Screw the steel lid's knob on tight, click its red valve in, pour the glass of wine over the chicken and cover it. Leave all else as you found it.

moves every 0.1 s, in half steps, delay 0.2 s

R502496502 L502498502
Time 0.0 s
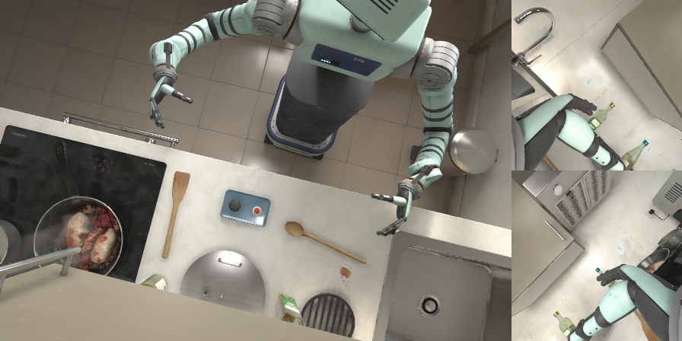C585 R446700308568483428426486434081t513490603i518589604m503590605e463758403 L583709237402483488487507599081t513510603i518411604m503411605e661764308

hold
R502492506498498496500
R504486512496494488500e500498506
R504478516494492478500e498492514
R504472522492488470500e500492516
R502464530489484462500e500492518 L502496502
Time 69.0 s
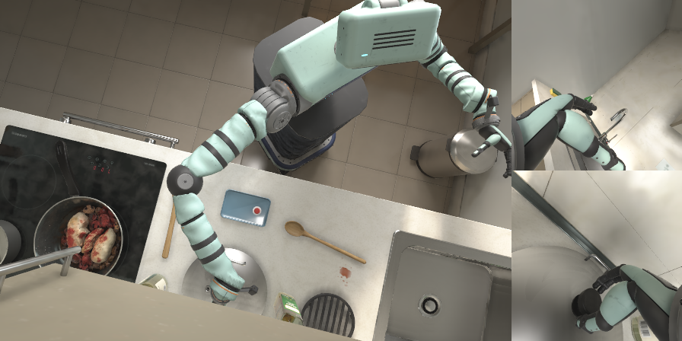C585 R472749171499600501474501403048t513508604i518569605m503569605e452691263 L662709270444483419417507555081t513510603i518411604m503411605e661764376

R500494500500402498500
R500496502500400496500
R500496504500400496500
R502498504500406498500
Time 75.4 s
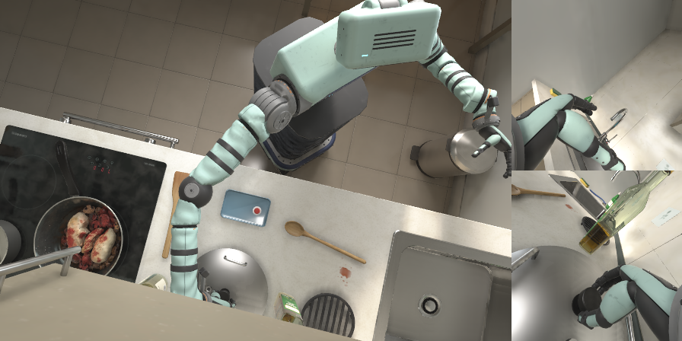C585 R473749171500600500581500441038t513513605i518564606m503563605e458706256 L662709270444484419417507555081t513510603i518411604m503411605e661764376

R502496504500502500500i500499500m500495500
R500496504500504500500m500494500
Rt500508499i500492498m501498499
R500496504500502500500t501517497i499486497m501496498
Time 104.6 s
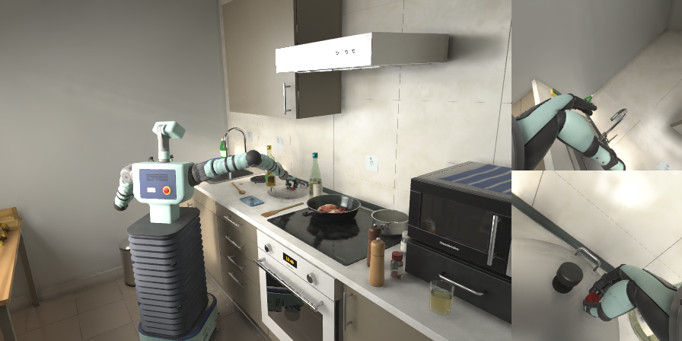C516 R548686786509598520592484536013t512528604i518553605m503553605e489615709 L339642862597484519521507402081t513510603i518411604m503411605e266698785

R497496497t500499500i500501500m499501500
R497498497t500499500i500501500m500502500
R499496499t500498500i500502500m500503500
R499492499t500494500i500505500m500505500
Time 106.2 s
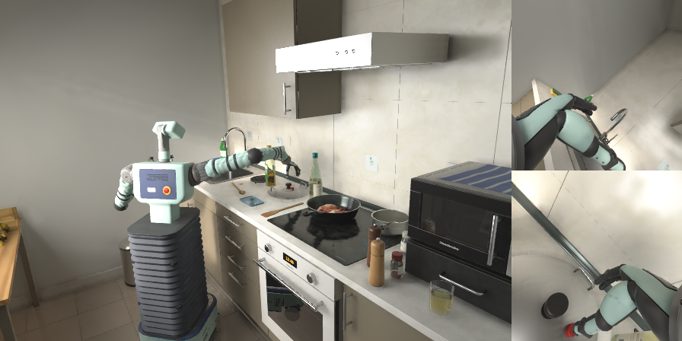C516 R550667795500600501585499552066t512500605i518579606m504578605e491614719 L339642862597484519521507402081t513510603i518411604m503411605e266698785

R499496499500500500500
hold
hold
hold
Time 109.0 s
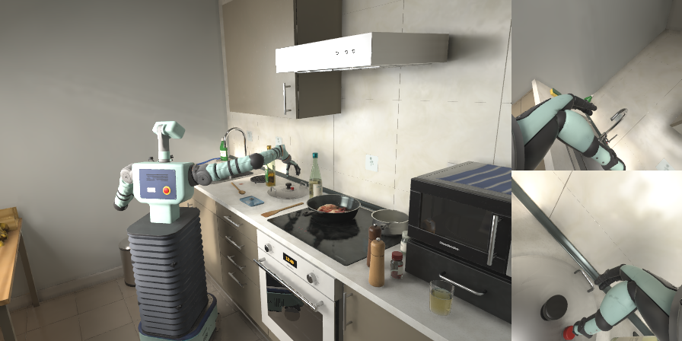C516 R550666795500600500585500553066t512500605i518579606m504578605e494626718 L339642862597484519521507402081t513510603i518411604m503411605e266698785

R497496497e506586517
Re504610530
Re499566524
hold
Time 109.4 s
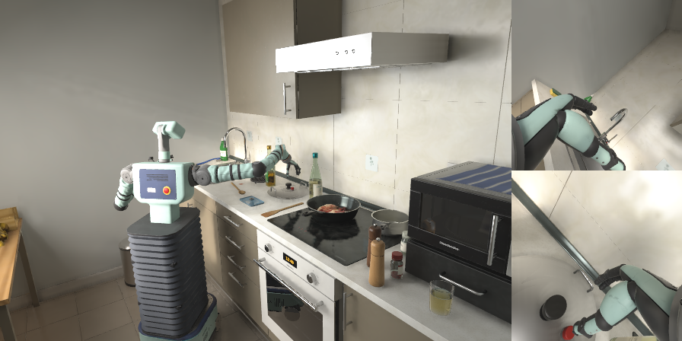C516 R550666795500600500585500553066t512500605i518579606m504578605e495644721 L339642862597484519521507402081t513510603i518411604m503411605e266698786

hold
hold
hold
R494490480506504500500t500495500i500505500m500505500
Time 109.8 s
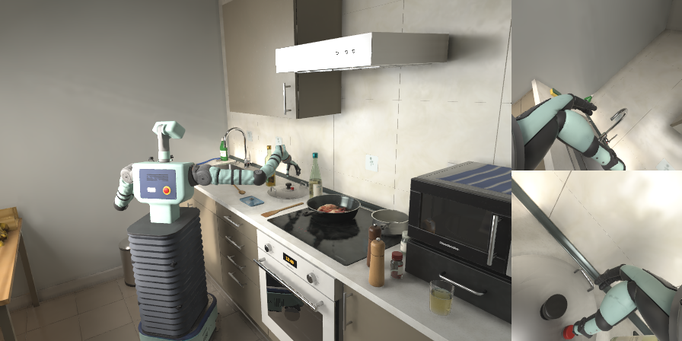C516 R550666795500600500585500553066t512500605i518579606m504578605e495646722 L339642862597484519521507402081t513510603i518411604m503411605e266698785

R489484460511508503500t500490499i500510499m500511500
R484478442516510504500t500490499
R481474431518512504500i500505499
R477470421520514506500e481538439
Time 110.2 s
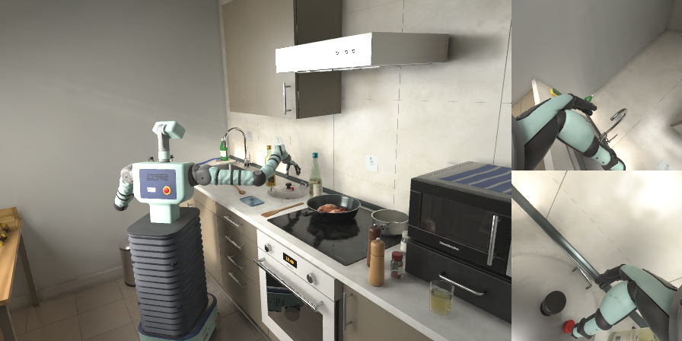C516 R549664790499600506587498549081t512493604i518586605m504586606e494648713 L339642862597484519521507402081t513510603i518411604m503411605e266698785

R476466414523516506500m500501500
R476464411524518507500
R474462410524518507500
R473460411524518507500
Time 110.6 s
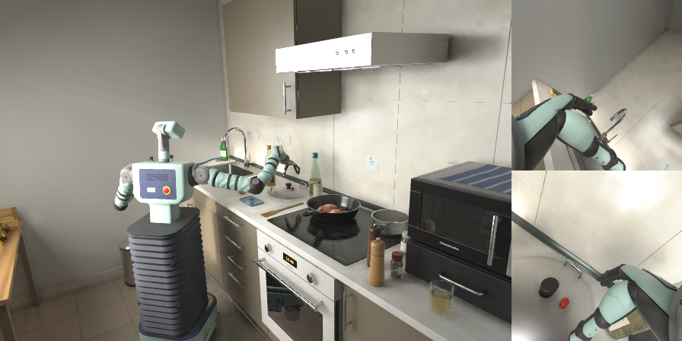C516 R545658772497597524592493538081t512489603i518588605m504589605e488657699 L339642862597484519521507402081t513510603i518411604m503411605e266698785

R473458411523518508500
R473458414521516507500e472520458
R471458415523516506500e470518459
R471456415524518507500e469512458
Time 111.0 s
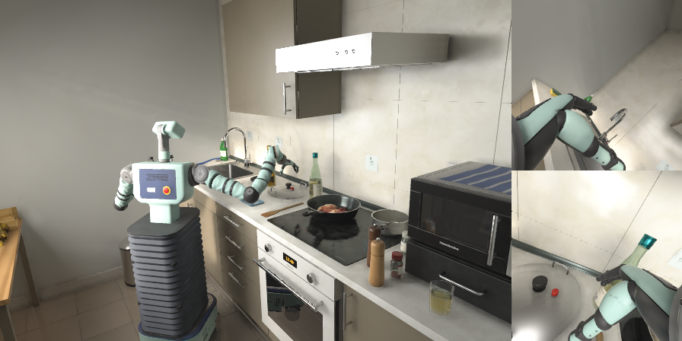C516 R539649753497591542597492524081t512489603i518588605m504589606e482663688 L339642862597484519521507402081t513510603i518411604m503411605e266698785

R471456415524516507500e469506458
R471456418524516507500e470504462
R473456422523516506500
R476462434520514506500
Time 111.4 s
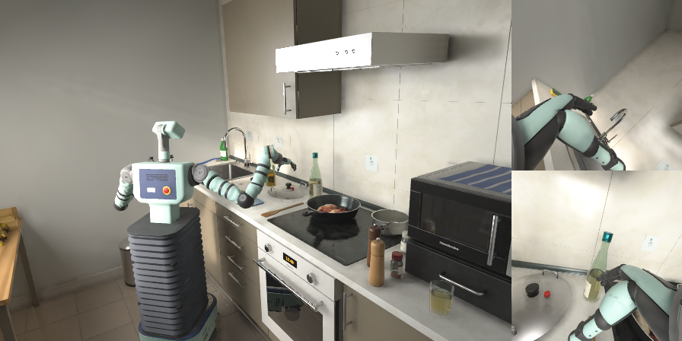C516 R534640735500581558599493509081t512489603i518588605m504589606e475665678 L339642862597484519521507402081t513510603i518411604m503411605e266698785

R480468446516510504500
R484474459511506503500
R489484472508506503500
R494490486
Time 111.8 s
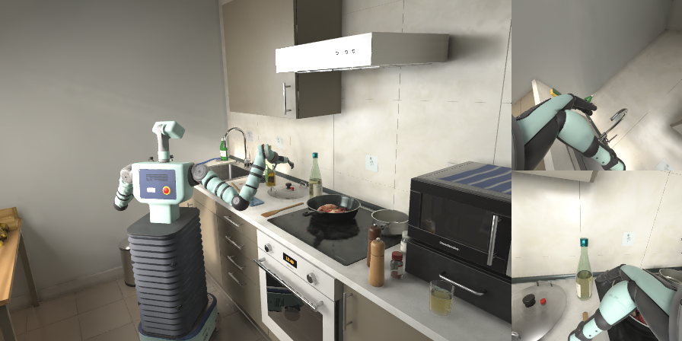C516 R530632722504573569600496499081t512489603i518588605m504589606e469664672 L339642862597484519521507402081t513510603i518411604m503411605e266698785

hold
hold
hold
hold
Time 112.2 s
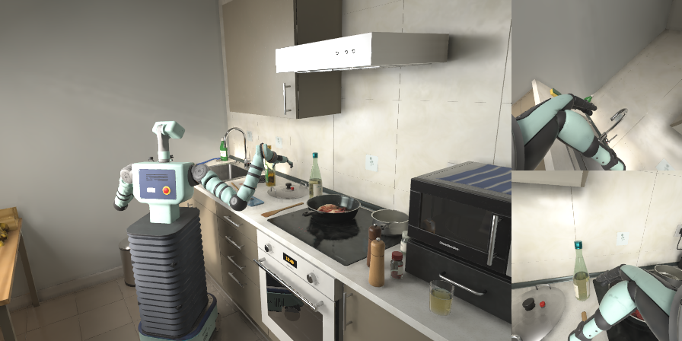C516 R529631719504571571600497497081t512489603i518588605m504589606e469663671 L339642862597484519521507402081t513510603i518411604m503411605e266698785

hold
hold
hold
hold
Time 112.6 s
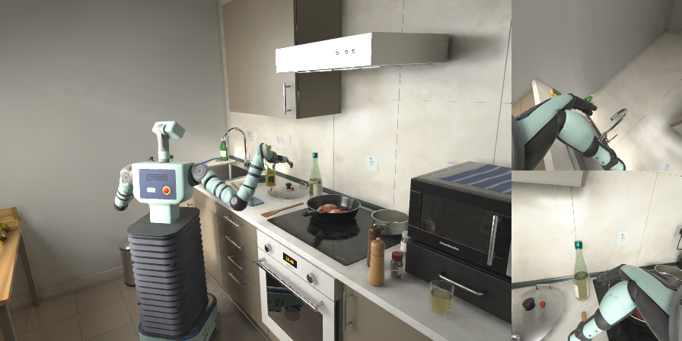C516 R529631719504571571600497497081t512489603i518588605m504589606e469663671 L339642862597484519521507402081t513510603i518411604m503411605e266698785

hold
hold
hold
B499499499
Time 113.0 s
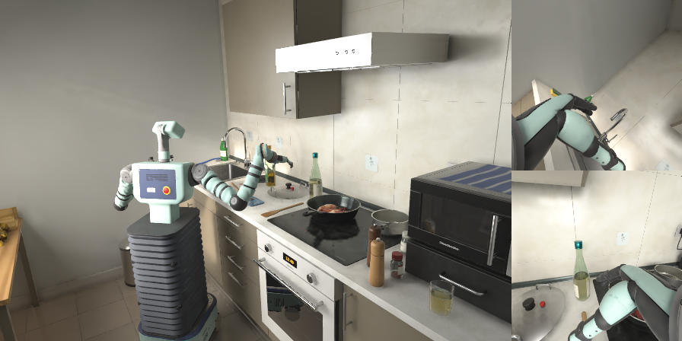C516 R529631719504571571600497497081t512489603i518588605m504589606e469663671 L339642862597484519521507402081t513510603i518411604m503411605e266698785

B495494497
B488486494
B481479491
B476473488
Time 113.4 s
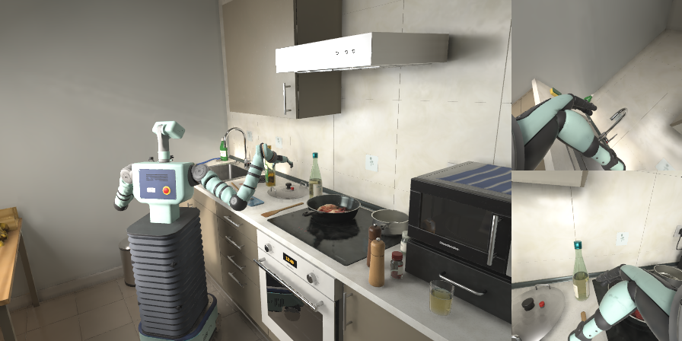C516 R529630717505571570600497496081t512489603i518588605m504589606e470663666 L340643861597483519520507402081t513510603i518411604m503411605e269698783

B470467486
B465461483
B462457481
B459454480
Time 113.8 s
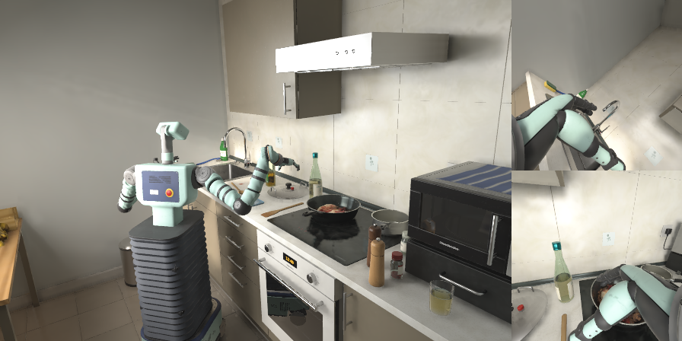C516 R539631695508571570600497492081t512489603i518588605m504589606e478663645 L356642846597483515516507402081t513510603i518411604m503411605e282698770

B456452479
R499498496 B455451478
B456451478
B457453479
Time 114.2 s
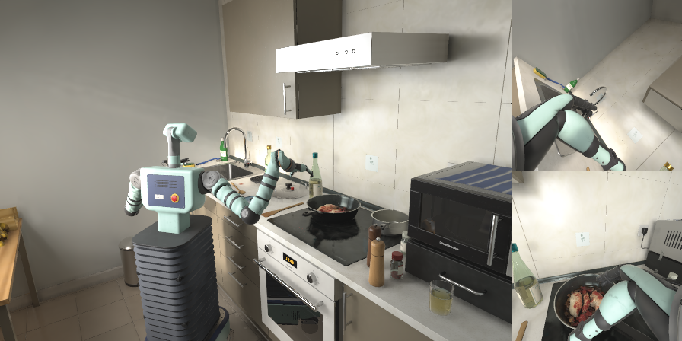C516 R553631659512571570599497486081t512489603i518588605m504589606e488663613 L379642822598484509510507401081t513510603i518411604m503411605e301698751

B459455480
B462458481
B466463483
B472468486
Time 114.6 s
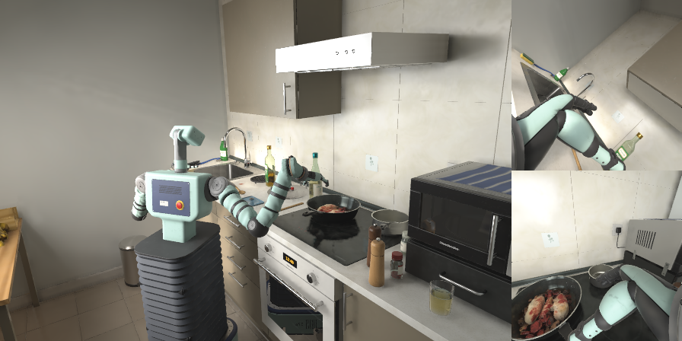C516 R563631623516571569598497479081t512489603i518588605m504589606e496663582 L401642796599484502503507400081t513510603i518411604m503411605e317698732

B477474489
B483481492
B490488495
B496495497
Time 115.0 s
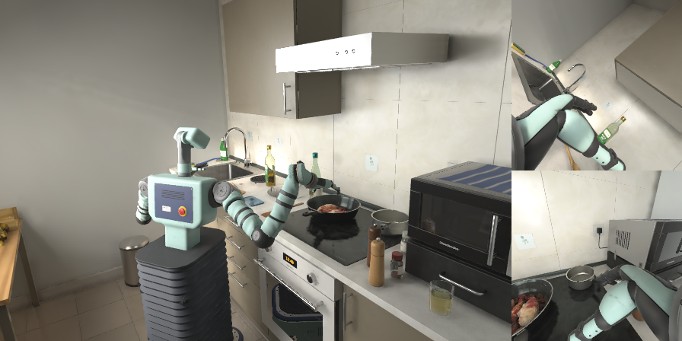C516 R568631599519571568597497475081t512489603i518588605m504589606e499663564 L413642779599484498499507400081t513510603i518411604m503411605e326698720

B498495498
B496488496
B492478493
B488469490
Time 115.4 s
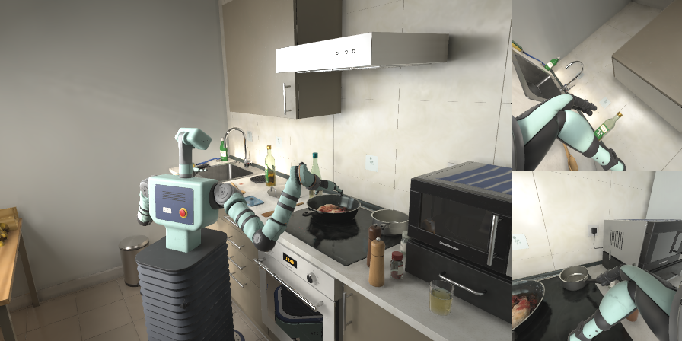C516 R569630595520571568597497474081t512489603i518588605m504589606e501663559 L416643777599483497498507400081t513510603i518411604m503411605e330698717

B485461488
B483455485
B481449483
B479444482
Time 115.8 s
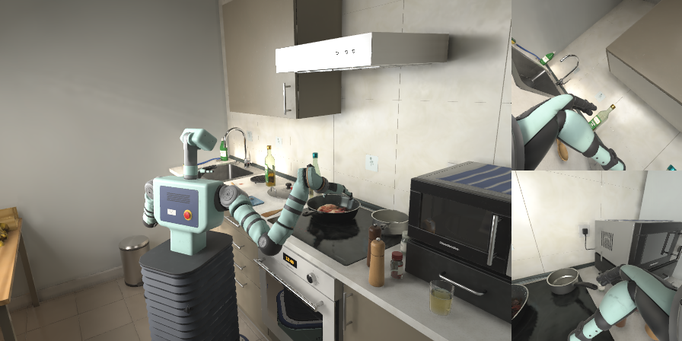C516 R579631576522571567596497471081t512489603i518588605m504589606e510663542 L432642763598483494495507400081t513510603i518411604m503411605e344698706

B478441481
B477439480
B476438479
B477439479
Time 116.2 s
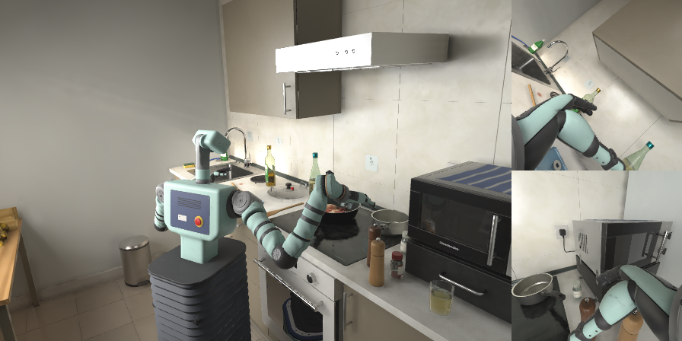C516 R593631547526571566594497466081t512489603i518588605m504589606e522663515 L457642741598483488489507401081t513510603i518411604m503411605e367698689

B478441481
B479445482
B481450483
B483456486
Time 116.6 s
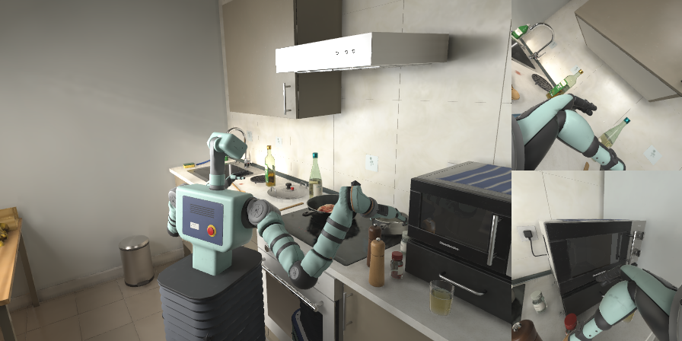C516 R606631513530571564592497460081t512489603i518588605m504589606e533663487 L483642716597484482483507402081t513510603i518411604m503411605e389698670

B486463488
B489471490
B493480493
B496489497
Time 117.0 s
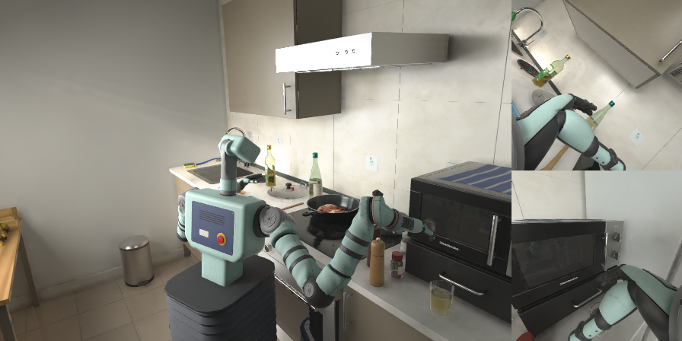C516 R614631489533571563590497456081t512489603i518588605m504589606e539663468 L499642697596484478479507403081t513510603i518411604m503411605e402698657

hold
hold
hold
hold
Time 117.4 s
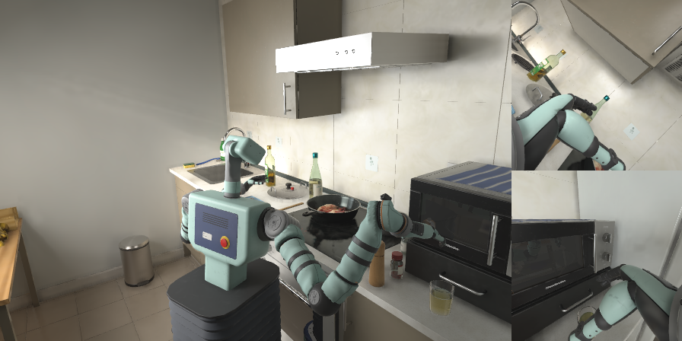C516 R615631484533571562589497455081t512489603i518588605m504589606e540663465 L502642693596484477478507403081t513510603i518411604m503411605e404698654

hold
hold
hold
hold
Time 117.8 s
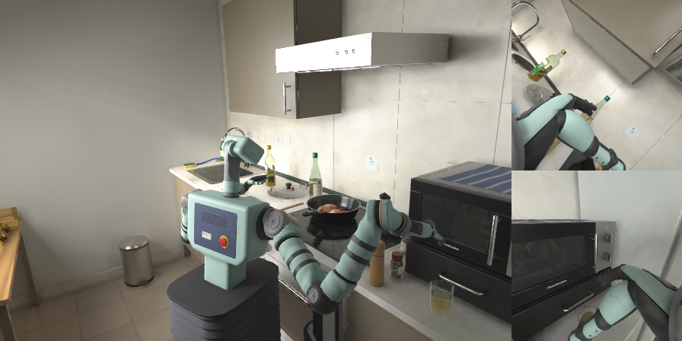C516 R615631484533571562589497455081t512489603i518588605m504589606e540663466 L502642693596484477478507403081t513510603i518411604m503411605e404698655

hold
hold
hold
hold
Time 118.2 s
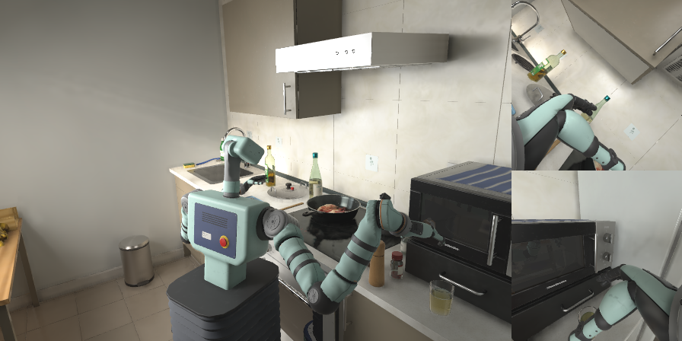C516 R615631485533571562589497455081t512489603i518588605m504589606e540663466 L502642694596483477478507403081t513510603i518411604m503411605e404698655

hold
hold
hold
hold
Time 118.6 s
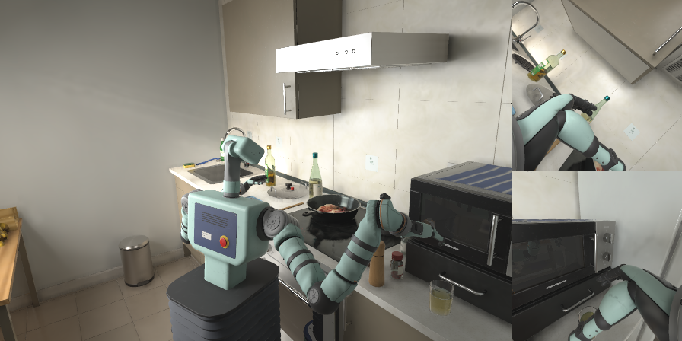C516 R615631484533571562589497455081t512489603i518588605m504589606e540663466 L502642694596484477478507403081t513510603i518411604m503411605e404698655

hold
hold
hold
hold
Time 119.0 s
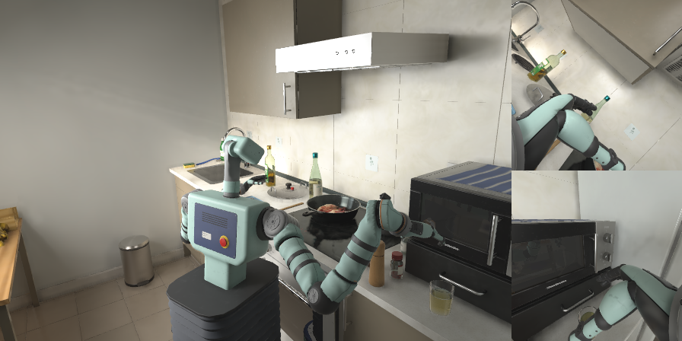C516 R615631484533571562589497455081t512489603i518588605m504589606e540663466 L502642694596484477478507403081t513510603i518411604m503411605e404698655

hold
hold
hold
hold
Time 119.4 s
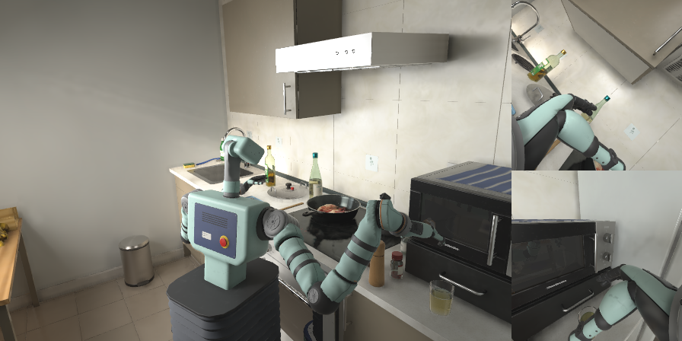C516 R615631484533571562589497455081t512489603i518588605m504589606e540663466 L502642694596484477478507403081t513510603i518411604m503411605e404698655

hold
hold
hold
hold
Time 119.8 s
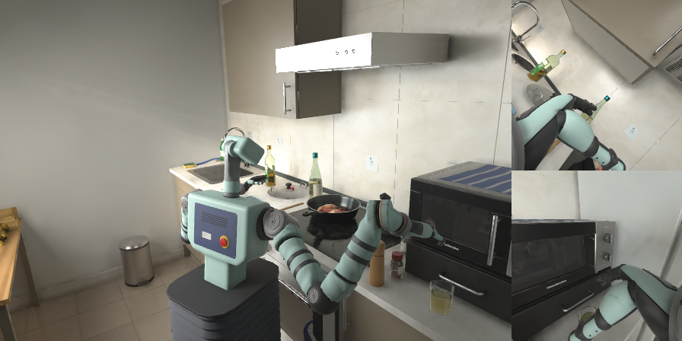C516 R615631484533571562589497455081t512489603i518588605m504589606e540663466 L502642694596484477478507403081t513510603i518411604m503411605e404698655

hold
hold
hold
hold
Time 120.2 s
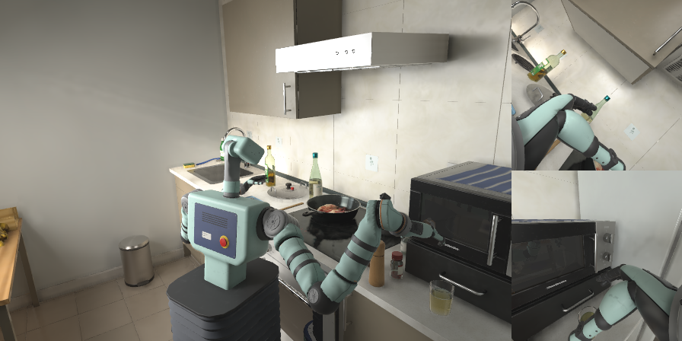C516 R615631484533571562589497455081t512489603i518588605m504589606e540663466 L502642694596484477478507403081t513510603i518411604m503411605e404698655

hold
hold
hold
hold
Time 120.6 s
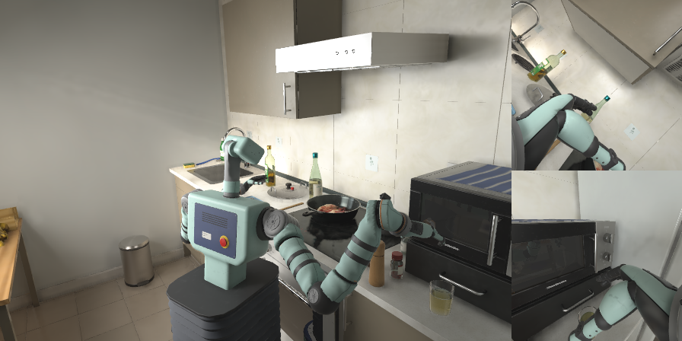C516 R615631484533571562589497455081t512489603i518588605m504589606e540663466 L502642694596484477478507403081t513510603i518411604m503411605e404698655

hold
hold
hold
hold
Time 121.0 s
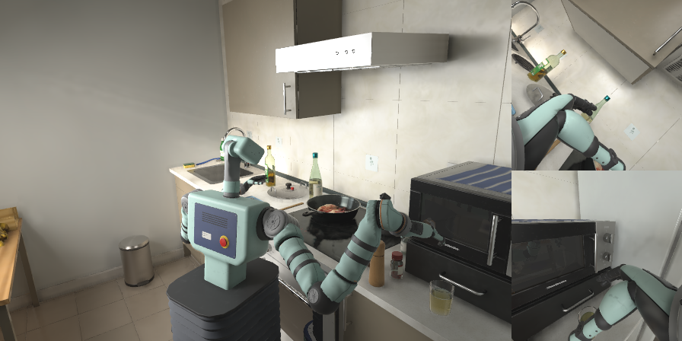C516 R615631484533571562589497455081t512489603i518588605m504589606e540663466 L502642694596484477478507403081t513510603i518411604m503411605e404698655

hold
hold
hold
hold
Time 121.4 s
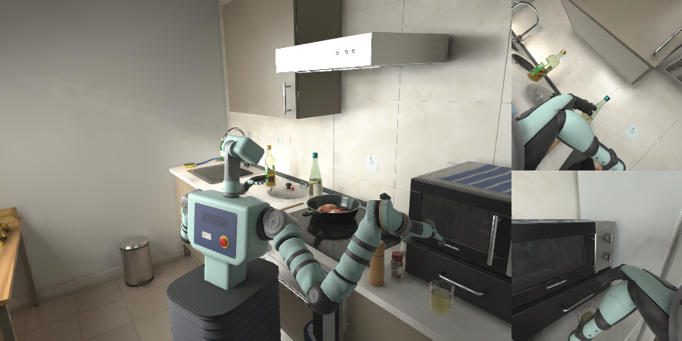C516 R615631484533571562589497455081t512489603i518588605m504589606e540663466 L502642694596484477478507403081t513510603i518411604m503411605e404698655

hold
hold
hold
hold
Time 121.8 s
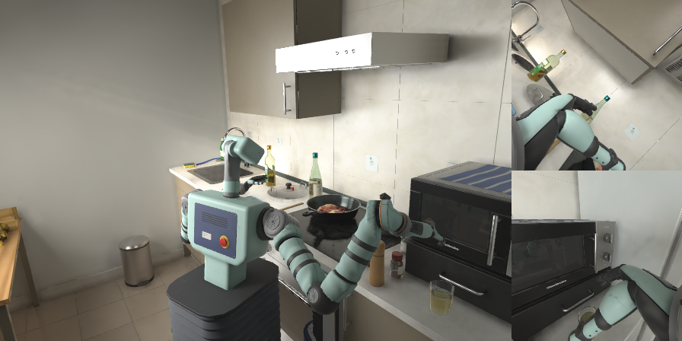C516 R615631484533571562589497455081t512489603i518588605m504589606e540663466 L502642694596484477478507403081t513510603i518411604m503411605e404698655

hold
hold
hold
hold
